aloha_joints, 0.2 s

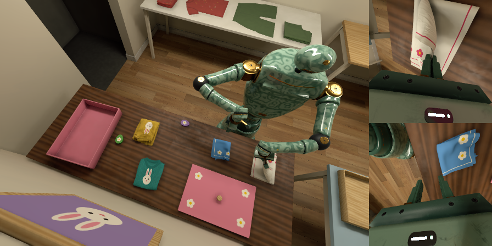R joints 90 59 -85 130 122 -111 18, 374 -232 162, -1 0 -100, 100 -1 -1, 40. L joints 87 3 -99 75 122 -131 121, 483 62 76, 0 46 -89, -1 -89 -46, 3. Torso joints 311. Base. Camera 883 -427 1124, -42 -9 -90, -31 95 5
[1.524, 0.052, -1.733, 1.311, 2.132, -2.287, 2.114, 0.03, 1.575, 1.033, -1.488, 2.276, 2.132, -1.941, 0.308, 0.36, 0.311, 0.000, 0.000, 0.000]

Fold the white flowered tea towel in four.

[1.510, -0.021, -1.771, 1.220, 2.141, -2.309, 2.118, 0.05, 1.575, 1.034, -1.487, 2.276, 2.132, -1.940, 0.307, 0.36, 0.311, 0.000, 0.000, 0.000]
